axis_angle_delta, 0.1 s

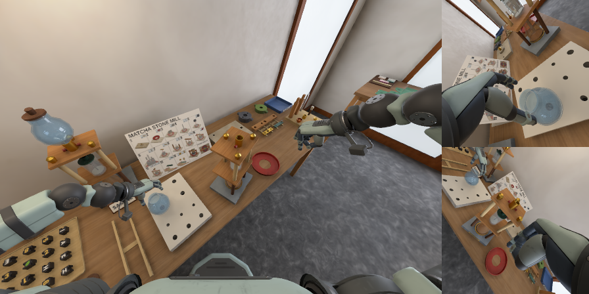R 444 -259 421, 0 0 -100, 62 79 0, 0, tips 17 37 68, 15 39 104, 5 36 63, -9 34 55. L 387 289 181, 0 0 -100, -82 57 0, 73, tips 12 3 105, 20 -82 106, 5 -82 105, -8 -34 55. Base. Head 0 49. Camera 131 0 780, 66 0 -75, 0 -100 0

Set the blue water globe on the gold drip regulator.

right position: 0.0 0.0 0.0; thumb: 0.0 0.0 0.0; index: 0.0 0.1 0.1; middle: 0.0 0.0 0.0; ring: 0.0 0.0 0.0
left position: 0.1 0.0 -1.7; rotation: 0.97 0.25 0.01 0.4; gripper: 7.3; thumb: 0.0 0.0 0.0; index: 0.0 0.0 0.0; middle: 0.0 0.1 0.0; ring: 0.0 0.0 -0.1
base: 0.0 0.0 0.0
